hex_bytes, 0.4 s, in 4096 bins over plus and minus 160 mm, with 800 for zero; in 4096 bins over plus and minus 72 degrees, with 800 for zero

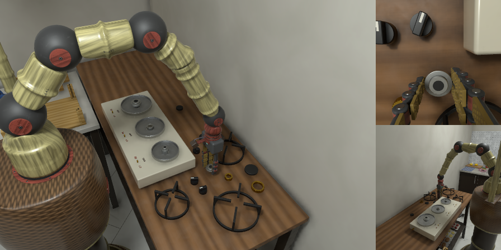R 88 975 855, 0 100 0, -45 0 89, 42. Base. Camera 1008, -1 66 76, 100 1 0

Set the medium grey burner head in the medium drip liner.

8548A8543801804800C62800800800
